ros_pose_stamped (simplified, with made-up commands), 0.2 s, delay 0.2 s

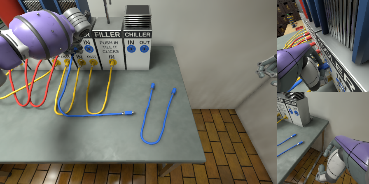R 425 -403 191, -26 42 -87, 96 17 -20, 16, tips 17 25 107, 17 68 108, 6 43 74, -10 40 66. L 673 297 123, 33 -3 -94, -11 -99 -1, 3, tips 17 -35 105, 19 -61 110, 6 -46 62, -10 -43 55. Base. Head 0 52. Camera 143 0 501, 62 0 -79, 0 -100 0
right_pose: {position: {x: 0.4248, y: -0.4030, z: 0.1910}, orientation: {x: -0.639, y: -0.727, z: -0.073, w: 0.242}}
right_gripper: {position: 0.0155}
right_thumb: {thumb_x: 0.0174, thumb_y: 0.0255, thumb_z: 0.1065}
right_index: {index_x: 0.0171, index_y: 0.0685, index_z: 0.1077}
right_middle: {middle_x: 0.0063, middle_y: 0.0435, middle_z: 0.0742}
right_ring: {ring_x: -0.0100, ring_y: 0.0401, ring_z: 0.0659}
left_pose: {position: {x: 0.6727, y: 0.2966, z: 0.1234}, orientation: {x: 0.984, y: -0.057, z: 0.168, w: 0.005}}
left_gripper: {position: 0.0034}
left_thumb: {thumb_x: 0.0171, thumb_y: -0.0347, thumb_z: 0.1054}
left_index: {index_x: 0.0185, index_y: -0.0608, index_z: 0.1096}
left_middle: {middle_x: 0.0064, middle_y: -0.0455, middle_z: 0.0620}
left_ring: {ring_x: -0.0101, ring_y: -0.0429, ring_z: 0.0555}
base: {forward: 0.0000, left: 0.0000, turn_left: 0.000}
head: {pan: 0.000, tilt: 0.906}

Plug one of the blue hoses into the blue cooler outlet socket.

right_pose: {position: {x: 0.4251, y: -0.4029, z: 0.1911}, orientation: {x: -0.639, y: -0.727, z: -0.073, w: 0.242}}
right_gripper: {position: 0.0154}
right_thumb: {thumb_x: 0.0175, thumb_y: 0.0256, thumb_z: 0.1065}
right_index: {index_x: 0.0169, index_y: 0.0687, index_z: 0.1077}
right_middle: {middle_x: 0.0063, middle_y: 0.0439, middle_z: 0.0737}
right_ring: {ring_x: -0.0100, ring_y: 0.0400, ring_z: 0.0659}
left_pose: {position: {x: 0.6689, y: 0.2969, z: 0.1293}, orientation: {x: 0.984, y: -0.056, z: 0.168, w: 0.006}}
left_gripper: {position: 0.0113}
left_thumb: {thumb_x: 0.0172, thumb_y: -0.0280, thumb_z: 0.1065}
left_index: {index_x: 0.0168, index_y: -0.0681, index_z: 0.1083}
left_middle: {middle_x: 0.0064, middle_y: -0.0445, middle_z: 0.0640}
left_ring: {ring_x: -0.0101, ring_y: -0.0419, ring_z: 0.0575}
base: {forward: -0.0002, left: 0.0001, turn_left: 0.000}
head: {pan: 0.002, tilt: 0.906}
